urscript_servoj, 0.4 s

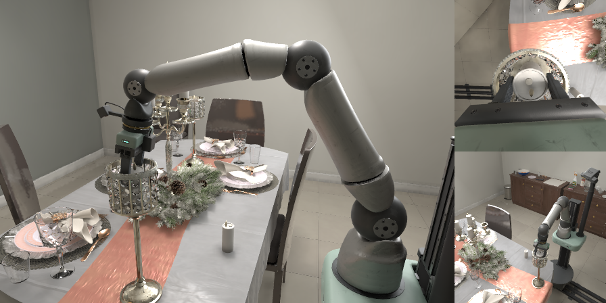R joints -7 25 -1 80 0 65 0, 627 70 366, 17 2 -98, 12 -99 0, 61. Torso joints 524. Base. Camera 209 733 680, 24 -92 -31, -97 -26 2
servoj([-0.1273, 0.4380, -0.0110, 1.3960, 0.0015, 1.1323, -0.0005])
rq_move(113)
set_torso([0.524])
set_base([0.000, 0.000, 0.0000])

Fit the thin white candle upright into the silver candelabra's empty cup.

servoj([-0.1273, 0.4359, -0.0109, 1.3882, 0.0013, 1.1427, -0.0005])
rq_move(84)
